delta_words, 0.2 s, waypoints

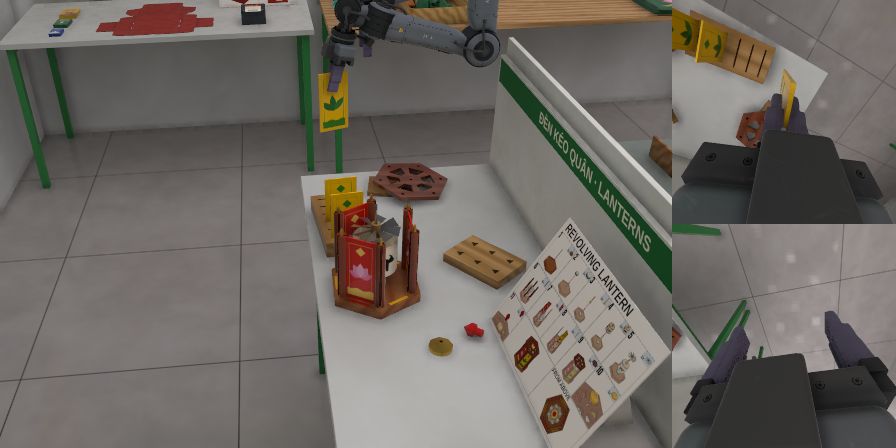R 87 812 2392, 0 100 0, -11 0 99, 94. L -24 728 1838, -24 97 -10, -39 0 92, 8. Base. Camera 1080, -1 54 84, 100 2 0

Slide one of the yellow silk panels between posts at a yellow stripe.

R right 0 L right 10 up 1 near 27 ccw 9 close 2
